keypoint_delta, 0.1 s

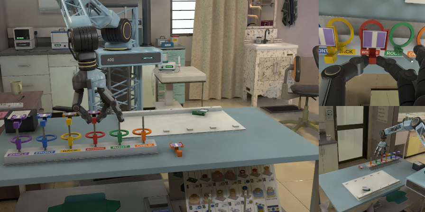R -238 380 1222, 4 100 5, 98 -5 18, 9, tips 0 -17 175, 30 95 177, 0 16 177, -30 95 176. Base. Camera 524, 0 27 96, 100 1 0

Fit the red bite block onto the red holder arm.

R500500500508500501490501498t500505498i500501499m500492497r500500500
